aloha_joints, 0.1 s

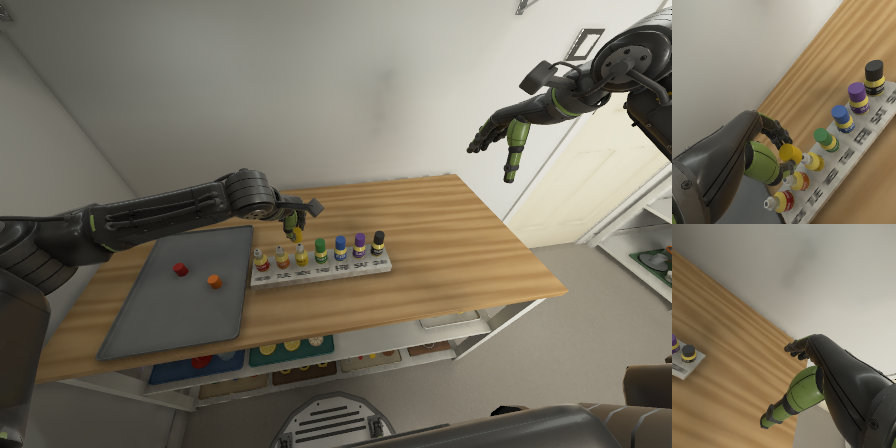R joints 99 75 -68 104 -98 87 -153, 469 -394 1120, 0 0 -100, 100 0 0, 96, tips 15 -12 123, 21 106 124, 4 106 125, -13 107 122, -28 104 102. L joints 86 30 -87 108 55 -73 62, 501 29 940, 0 0 -100, -94 34 0, 21, tips 15 -29 124, 24 -65 125, 7 -64 125, -10 -43 56, -22 -42 51. Torso joints 388. Base. Camera 103 -15 1359, 69 -10 -71, -15 -99 0
[1.502, 0.530, -1.523, 1.887, 0.952, -1.268, 1.084, 0.21, 0.015, -0.029, 0.124, 0.024, -0.065, 0.125, 0.007, -0.064, 0.125, -0.010, -0.043, 0.056, -0.022, -0.042, 0.051, 1.736, 1.317, -1.190, 1.808, -1.704, 1.513, -2.669, 1.00, 0.015, -0.012, 0.123, 0.021, 0.106, 0.124, 0.004, 0.106, 0.125, -0.013, 0.107, 0.122, -0.028, 0.104, 0.102, 0.388, 0.000, 0.000, 0.000]

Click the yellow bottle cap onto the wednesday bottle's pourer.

[1.475, 0.520, -1.535, 1.882, 0.916, -1.254, 1.098, 0.06, 0.017, -0.045, 0.119, 0.023, -0.055, 0.123, 0.006, -0.057, 0.122, -0.010, -0.043, 0.055, -0.022, -0.042, 0.051, 1.736, 1.316, -1.190, 1.810, -1.704, 1.514, -2.667, 1.00, 0.015, -0.012, 0.123, 0.021, 0.106, 0.124, 0.004, 0.106, 0.125, -0.013, 0.107, 0.122, -0.028, 0.104, 0.102, 0.388, 0.000, 0.000, 0.000]
